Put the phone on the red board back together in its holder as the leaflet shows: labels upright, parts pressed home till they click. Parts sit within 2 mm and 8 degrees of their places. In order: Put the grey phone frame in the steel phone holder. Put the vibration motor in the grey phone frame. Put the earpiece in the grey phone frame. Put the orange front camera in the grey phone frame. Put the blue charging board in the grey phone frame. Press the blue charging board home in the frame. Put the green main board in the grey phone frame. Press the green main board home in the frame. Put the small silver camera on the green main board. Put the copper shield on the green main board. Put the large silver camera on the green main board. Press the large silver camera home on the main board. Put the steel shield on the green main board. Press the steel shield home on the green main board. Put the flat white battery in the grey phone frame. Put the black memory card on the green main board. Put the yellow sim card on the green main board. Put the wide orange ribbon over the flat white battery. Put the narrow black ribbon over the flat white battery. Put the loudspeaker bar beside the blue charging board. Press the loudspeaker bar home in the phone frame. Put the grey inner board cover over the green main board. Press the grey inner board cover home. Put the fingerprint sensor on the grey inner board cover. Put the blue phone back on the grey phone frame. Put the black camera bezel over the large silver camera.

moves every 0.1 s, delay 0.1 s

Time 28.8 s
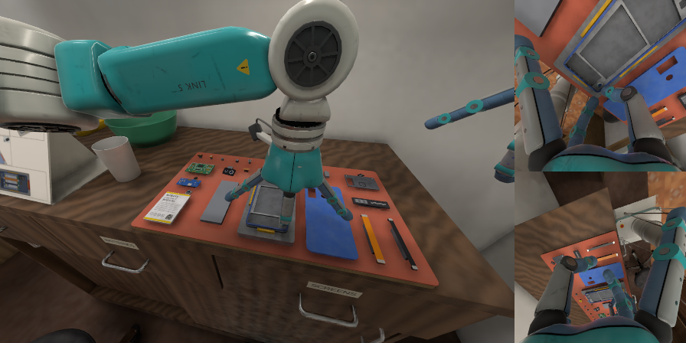C537 R568527285500600500403500474016t500485623i596500609m500515623r404500609e629474248 L509556299500600501519499598010t500512623i596500608m500488623r407500611e437509302

L495510506500499500500e495507497
L497508504
L499506502
L500503500
L501500499
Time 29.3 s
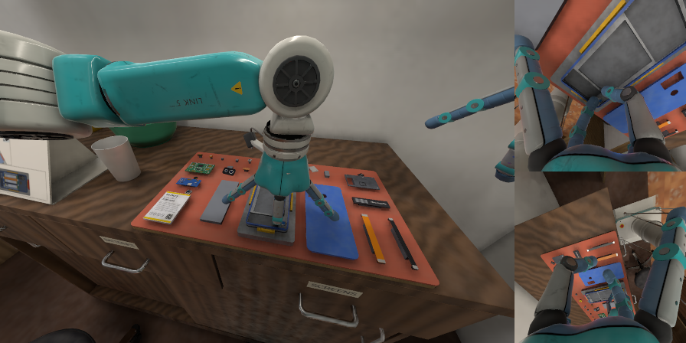C537 R568526285500600500403500474016t500485623i596500609m500515623r404500609e629474248 L507561302500600500518500598010t500512623i596500608m500488623r407500611e435511301

L502499499
L503499499
hold
L502498498
L502498498
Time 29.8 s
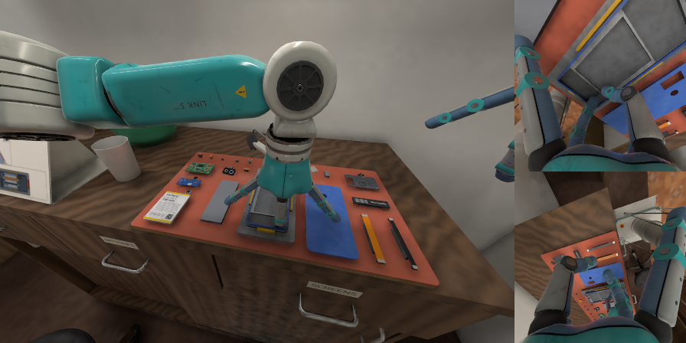C537 R568526285500600500403500474016t500485623i596500609m500515623r404500609e629474248 L508561302500600501518499598010t500512623i596500608m500488623r407500611e436512301

L502499499
hold
hold
hold
L500497499
L500495499
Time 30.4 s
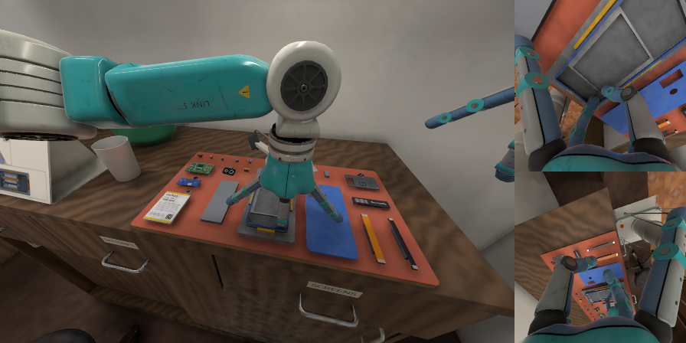C537 R568526285500600500403500474016t500485623i596500609m500515623r404500609e629474248 L509561302500600501518499598010t500512623i596500608m500488623r407500611e437512300

L500491499
L500487498
L500486493
L501488488
L501493491
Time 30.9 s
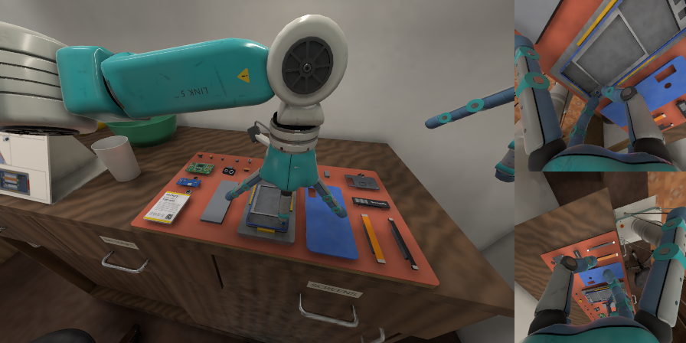C537 R568526285500600500403500474016t500485623i596500609m500515623r404500609e629474248 L509557300500600501518499598010t500512623i596500608m500488623r407500611e437510301

L501497496
hold
hold
hold
L495495504500504500500t500503500m500497500
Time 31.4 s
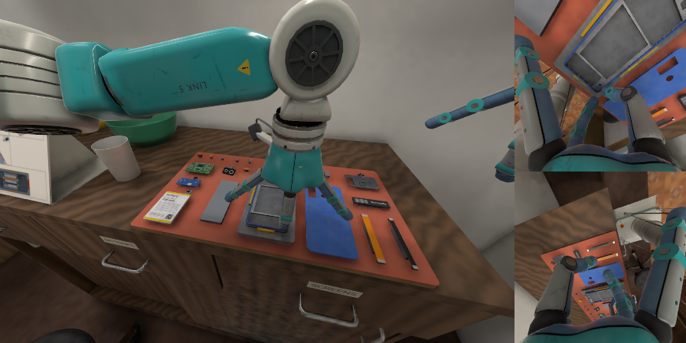C537 R568526285500600500403500474016t500485623i596500609m500515623r404500609e629474248 L510555298500600501518499598010t500512623i596500608m500488623r407500611e438510301

L489491512500509500500
L479492523501516500500
L472495531500523500500
L467497537500527500500
L465498539500529500500
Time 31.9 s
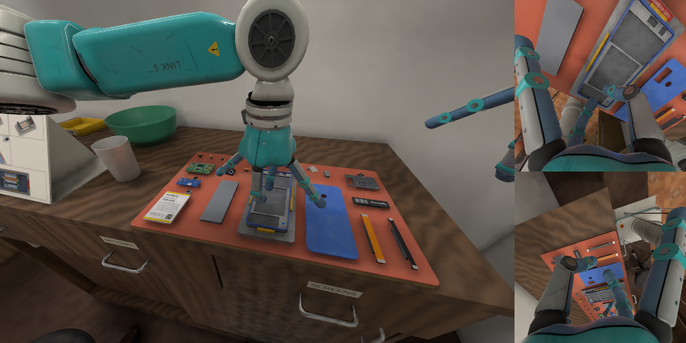C537 R568526285500600500403500474016t500485623i596500609m500515623r404500609e629474248 L500553309500600501545499589016t500515623i596500608m500486623r407500611e430505305

L464499539500530500500
L464500540500530500500
L465501540500529500500
L465501540500530500500
L465501539500530500500
